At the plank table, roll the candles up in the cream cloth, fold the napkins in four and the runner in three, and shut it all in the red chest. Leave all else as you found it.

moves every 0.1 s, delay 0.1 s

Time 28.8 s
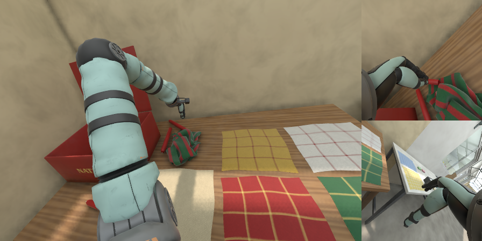C530 R623579213525596516580471552080t513490603i518589604m503590605e577570126 L483587411500600501481501402000t512465604i518459605m503459605e458502330 E569526

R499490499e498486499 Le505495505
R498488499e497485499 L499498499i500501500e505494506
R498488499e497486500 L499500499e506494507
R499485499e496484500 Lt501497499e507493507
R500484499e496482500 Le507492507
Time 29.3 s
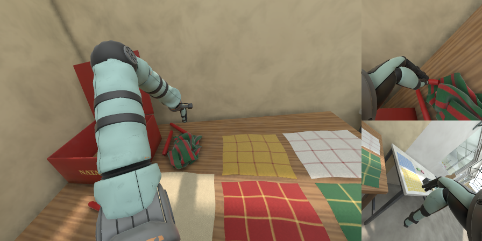C530 R626580215525596516580470552080t513490603i518589604m503590605e579568126 L488595413500600501481501402000t512465604i518458605m503459605e464505335 E569526

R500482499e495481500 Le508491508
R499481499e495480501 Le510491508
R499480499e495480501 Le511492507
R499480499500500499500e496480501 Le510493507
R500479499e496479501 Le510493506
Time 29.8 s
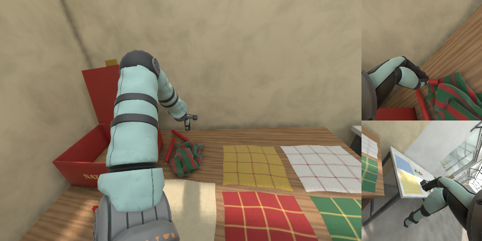C529 R633581217526595516580470552080t513490603i518589604m503590605e583568129 L495607415500600501480501402000t512465604i518458605m503459605e476513341 E569526

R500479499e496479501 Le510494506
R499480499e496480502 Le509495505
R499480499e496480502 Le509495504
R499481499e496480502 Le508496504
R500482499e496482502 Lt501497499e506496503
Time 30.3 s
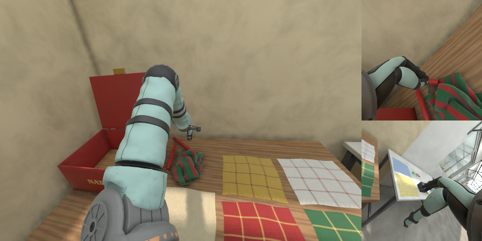C528 R640583219526595516580470552080t513490603i518589604m503590605e587569132 L502620418500600501480501402000t512465604i518458605m503459605e487522346 E569526

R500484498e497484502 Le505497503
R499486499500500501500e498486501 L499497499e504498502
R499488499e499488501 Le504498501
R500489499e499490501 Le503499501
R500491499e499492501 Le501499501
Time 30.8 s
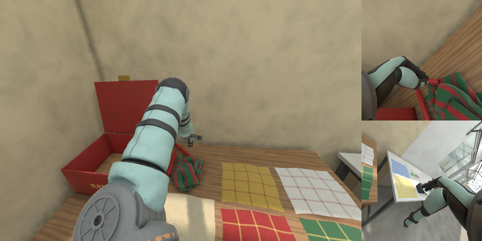C528 R644585220525596516580471552080t513490603i518589604m503590605e589569134 L506628419500600501480501402000t512465604i518458605m503459605e493529349 E569526

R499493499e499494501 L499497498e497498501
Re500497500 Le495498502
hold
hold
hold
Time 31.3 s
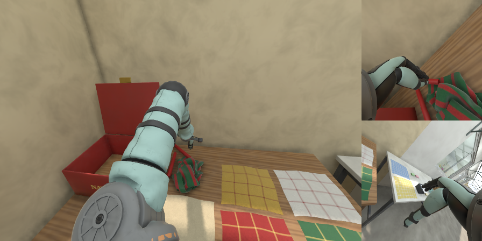C527 R644585221525596516580471552080t513490603i518589604m503590605e590569134 L507630419500600501480501402000t512465604i518458605m503459605e492530350 E569526

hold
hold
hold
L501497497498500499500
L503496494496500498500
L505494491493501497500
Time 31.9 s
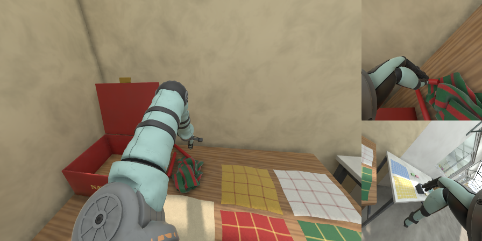C527 R644585221525596516580471552080t513490603i518589604m503590605e589569134 L507629419501600499480499402000t512465604i518458605m503459605e490530350 E569526

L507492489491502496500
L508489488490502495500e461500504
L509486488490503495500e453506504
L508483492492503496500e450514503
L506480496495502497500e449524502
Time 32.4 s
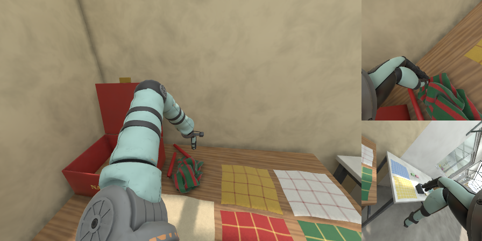C527 R644585221525596516580471552080t513490603i518589604m503590605e590569134 L512625413508598482475484404000t512465604i518458605m503459605e468531352 E569526

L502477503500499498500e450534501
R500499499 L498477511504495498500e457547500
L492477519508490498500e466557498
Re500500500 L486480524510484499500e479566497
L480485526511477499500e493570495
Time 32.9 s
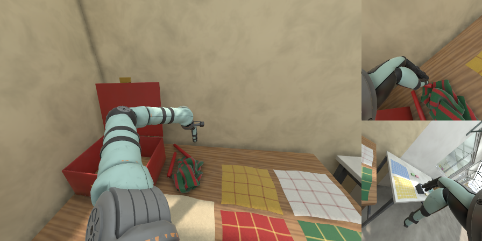C527 R645585221525596516580471552080t513490603i518589604m503590605e590569134 L512613420514598489485491402000t512465604i518458605m503459605e447559351 E569526

L475492524510471499500e508575492
L471501517508466499500e522573491
L471510507505463500500e534566488
L473518495501463502500e543558486
L479524484497465503500e548549484
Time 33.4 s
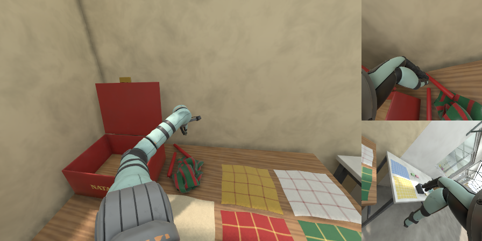C527 R645585221525596516580470552080t513490603i518589604m503590605e590569134 L497614430515598510544502410000t512465604i518458605m503459605e460596345 E569526

L485526477495469504500e550539483
L492524472493473506500e547529483
L497520471493478507500e541520485
L499515475494484506500e534514487
L500509481495489504500
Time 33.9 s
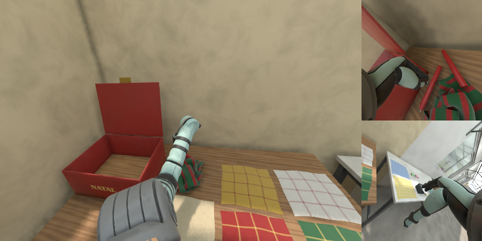C527 R644585221525596516580471552080t513490603i518589604m503590605e590569134 L491628416504600504583499444000t512465604i518458605m503459605e484612336 E569526

L501504489497494503500
L500500495
hold
hold
hold
